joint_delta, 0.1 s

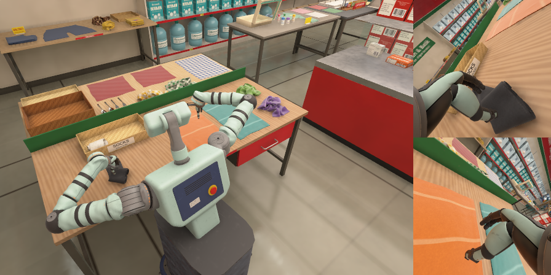R joints 115 103 -95 116 -141 94 -121, 535 -434 903, 0 0 -100, 70 -72 0, 59, tips 13 3 104, 18 75 106, 3 75 106. L joints 53 70 -28 129 86 -75 46, 509 170 829, 8 -7 -99, -76 64 -10, 48, tips 13 -9 104, 18 -69 105, 3 -69 105. Torso joints 111. Base. Camera -509 396 1814, 58 -50 -64, -65 -76 0

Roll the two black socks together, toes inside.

R500500500500500500500501t500500500i500500500m500500500 L505474490480479507485502t500500500i500500500m500499500 B500500500
